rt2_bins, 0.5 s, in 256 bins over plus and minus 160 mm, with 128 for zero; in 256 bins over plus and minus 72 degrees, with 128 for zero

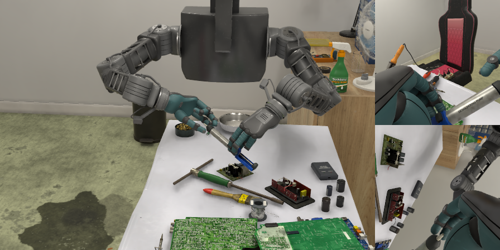R 656 -14 250, 46 78 -42, -88 47 -9, 38, tips 15 20 124, 24 73 125, 6 74 125, -10 40 66. L 702 72 210, -9 -46 -89, -88 46 -15, 19, tips 14 -30 124, 23 -64 124, 6 -64 124, -10 -43 55. Camera 1985 87 820, -91 -11 -39, -12 99 0

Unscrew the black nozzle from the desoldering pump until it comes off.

0 128 127 128 159 197 103 174 128 131 128 128 126 128 128 126 129 128 127 128 128 128 128 128 128 128 246 128 128 128 128 128 128 128 128 128 128 128 128
